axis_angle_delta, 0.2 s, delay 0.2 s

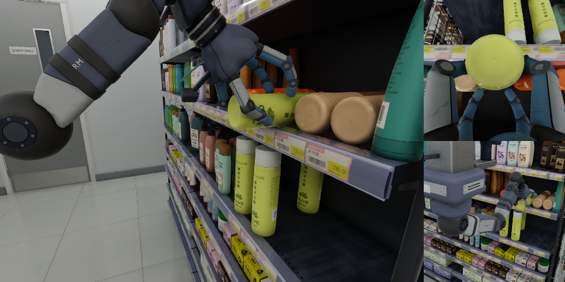R 677 -6 1211, 71 -1 -71, 51 70 50, 77, tips 0 -50 147, 50 0 147, 0 43 147, -43 0 147. Base. Camera 439 -350 1252, 34 90 -28, 94 -35 -1

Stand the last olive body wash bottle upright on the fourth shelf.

position: -1.8 0.0 0.2; rotation: 0.03 1.00 -0.01 0.3; gripper: 7.7; thumb: 0.0 0.3 0.0; index: -0.3 -0.1 0.0; middle: 0.0 0.3 0.0; ring: -0.2 0.0 0.0
base: 0.0 0.0 0.0
